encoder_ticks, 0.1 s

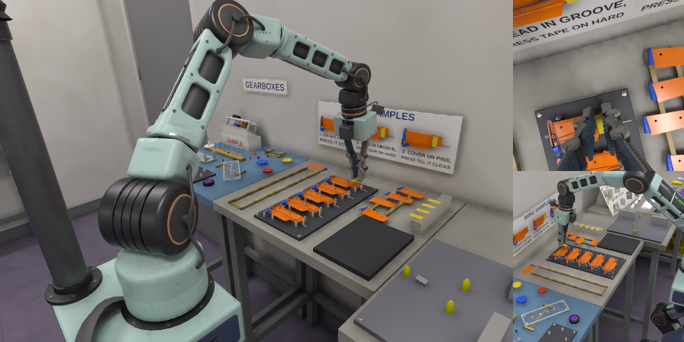R joints -29 44 -40 81 33 56 -17, 649 41 45, 18 0 -98, 0 -100 0, 12. Torso joints 208. Base. Camera -116 -423 423, 59 71 -38, 75 -66 -7
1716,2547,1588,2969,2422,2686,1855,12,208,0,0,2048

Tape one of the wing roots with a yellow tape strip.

1716,2548,1592,2979,2424,2676,1850,9,208,0,0,2048
